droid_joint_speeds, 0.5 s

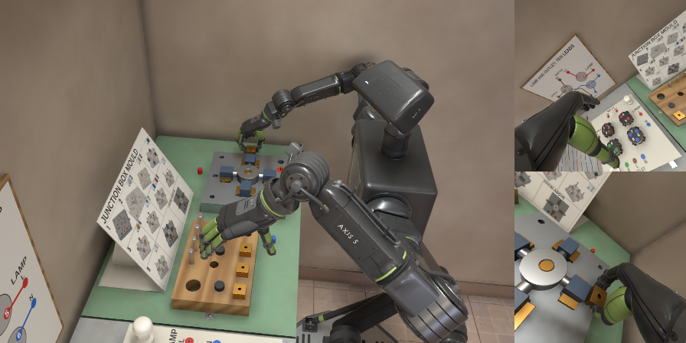R joints 107 95 -121 116 -115 44 -151, 409 -429 87, 0 0 -100, 100 3 0, 28, tips 15 25 124, 24 68 125, 7 68 125, -10 43 56, -22 42 51. L joints 12 114 31 103 112 -89 24, 351 388 471, 0 0 -100, -100 0 0, 96, tips 15 12 123, 21 -106 124, 4 -106 125, -13 -107 122, -28 -104 102. Torso joints 423. Base. Camera 278 1019 1173, 6 -77 -63, -99 -10 3

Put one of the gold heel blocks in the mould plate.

[-0.02, -0.01, -0.02, 0.04, -0.12, -0.02, 0.14, 0.86, 0.003, 0.000, 0.000, 0.000, 0.000, 0.000, 0.000, 0.000, 0.000, 0.000, 0.000, 0.000, 0.000, 0.000, 0.000, 0.00, 0.00, 0.00, 0.00, 0.00, 0.00, 0.00, 0.00, 0.000, 0.000, 0.000, 0.000, 0.000, 0.000, 0.000, 0.000, 0.000, 0.000, 0.000, 0.000, 0.000, 0.000, 0.000, 0.000, 0.000, 0.000, 0.000]
